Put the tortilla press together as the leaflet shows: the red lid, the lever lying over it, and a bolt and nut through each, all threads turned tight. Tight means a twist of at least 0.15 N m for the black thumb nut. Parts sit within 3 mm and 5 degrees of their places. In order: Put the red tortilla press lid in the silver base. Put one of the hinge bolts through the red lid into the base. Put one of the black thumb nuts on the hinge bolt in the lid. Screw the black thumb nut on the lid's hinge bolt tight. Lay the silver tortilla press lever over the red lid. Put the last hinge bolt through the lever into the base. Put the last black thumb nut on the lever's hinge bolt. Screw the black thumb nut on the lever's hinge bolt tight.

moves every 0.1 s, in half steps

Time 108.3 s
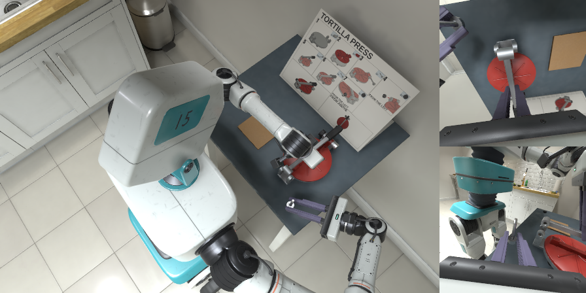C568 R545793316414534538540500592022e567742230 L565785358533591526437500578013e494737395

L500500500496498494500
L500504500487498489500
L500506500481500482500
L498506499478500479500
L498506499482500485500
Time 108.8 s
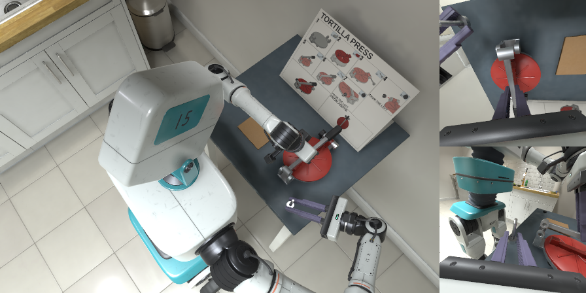C568 R545793316414534538540500592022e567742230 L565786358544589515438518576013e487742402

L500508500488500491500
L500508500
L499508502
L497504503
L496502505
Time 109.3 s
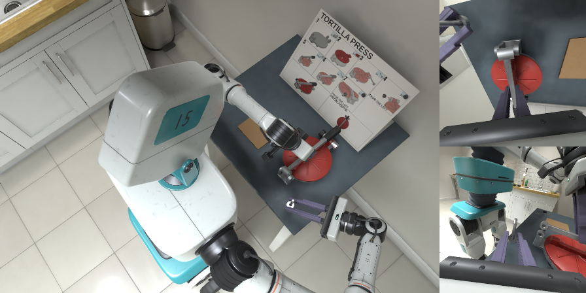C568 R545793316414534538540500592022e567742230 L565788358547588510439524575013e483745405

L497500503504500501500
L497500503507500505500
L497500503514502509500
L499500502516502514500
L499502502518502515500
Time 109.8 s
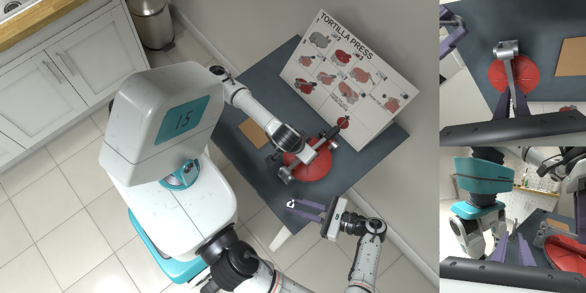C568 R545793316414534538540500592022e567742230 L565789358540590519437512576013e487742401

L500502500519502513500
L500504500516502510500
L500510500510502508500
L501512498
L501512498
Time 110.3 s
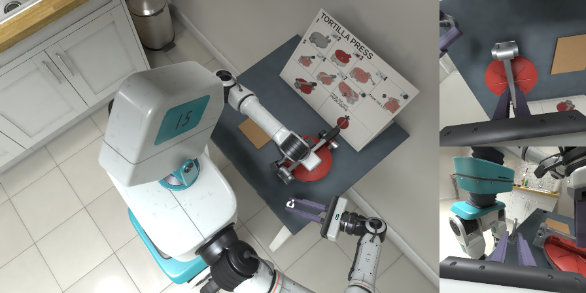C568 R545793316414534538540500592022e567742231 L565791358533590527437500577013e493740395

L501512498
L501512498
L501510498
L501506498
L500502500
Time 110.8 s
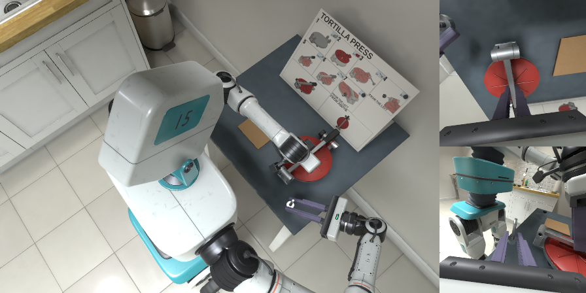C568 R545793316414534538540500592022e567742230 L565794358533590527437500578013e492741395

hold
hold
hold
hold
L500502500500500500515
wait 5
R500500500496500499500 L500496500
